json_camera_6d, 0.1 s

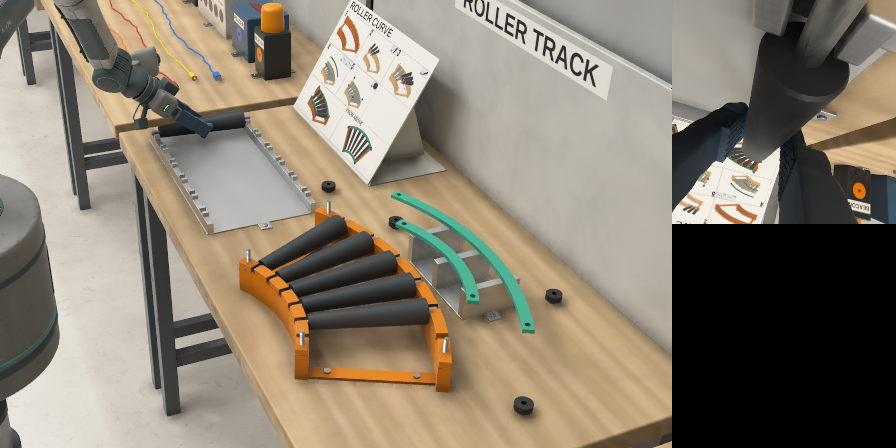R -312 -231 2182, 66 39 64, -45 -47 76, 35. Base. Camera 1838, 3 -85 -52
{"arm": {"position": [-0.312, -0.231, 2.182], "rotation": [-0.598, 0.790, 0.138, -0.450, -0.473, 0.757], "gripper": 0.035}, "base": [0.000, 0.000, 0.000]}

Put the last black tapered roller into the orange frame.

{"arm": {"position": [-0.309, -0.269, 2.159], "rotation": [-0.596, 0.791, 0.138, -0.455, -0.474, 0.754], "gripper": 0.020}, "base": [0.000, 0.000, 0.000]}
